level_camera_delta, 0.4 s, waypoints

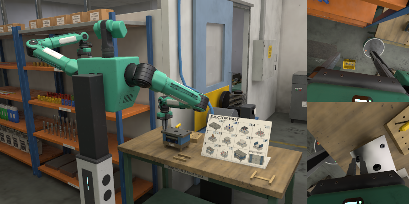R 64 614 1878, -1 100 1, 85 0 52, 12. L -536 131 2058, 0 100 0, 82 0 -58, 110. Base. Camera 773, -1 22 98, 100 4 0

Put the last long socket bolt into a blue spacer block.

R500510500500500500488 L500500500500500500500 B500500500
